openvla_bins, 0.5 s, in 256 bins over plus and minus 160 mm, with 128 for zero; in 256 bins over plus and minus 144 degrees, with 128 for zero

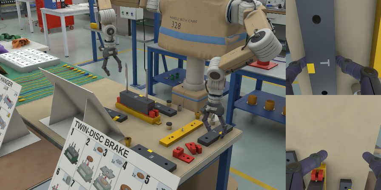R -174 -124 1682, 1 91 41, 71 -30 64, 64, tips 0 -19 146, 0 62 147. L 306 160 1348, 1 92 40, -69 -28 66, 44, tips 0 10 145, 0 -51 147. Base. Camera 1510, -1 -91 -40

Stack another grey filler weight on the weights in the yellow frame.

128 128 127 128 128 128 130 128 128 128 128 128 128 128 110 119 128 127 127 57 128 121 123 128 141 122 128 128 128
